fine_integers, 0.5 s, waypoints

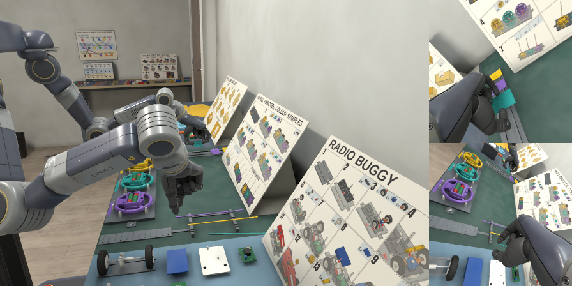R 502 -339 123, 0 0 -100, 35 94 0, 5, tips 15 32 125, 15 61 125, 6 44 74, -10 40 66, -21 39 60. L 612 226 50, 4 0 -100, -100 -4 -4, 18, tips 17 -24 106, 17 -69 108, 6 -45 63, -10 -41 57, -21 -41 52. Base. Camera 492 -911 473, 15 93 -34, 99 -17 -2
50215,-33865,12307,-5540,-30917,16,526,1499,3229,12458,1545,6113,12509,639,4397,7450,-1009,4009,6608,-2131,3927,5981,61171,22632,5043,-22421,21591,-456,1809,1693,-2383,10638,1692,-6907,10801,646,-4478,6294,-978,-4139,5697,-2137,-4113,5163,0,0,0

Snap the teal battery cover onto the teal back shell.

50203,-33877,12305,-5541,-30918,10,526,1539,3253,12442,1526,6148,12487,635,4386,7469,-1017,3999,6642,-2056,3882,5973,52546,13568,5272,-22410,21697,-408,271,1677,-2875,10435,1793,-6255,10548,645,-4480,6282,-973,-4231,5619,-2222,-4199,5084,14,-17,-2
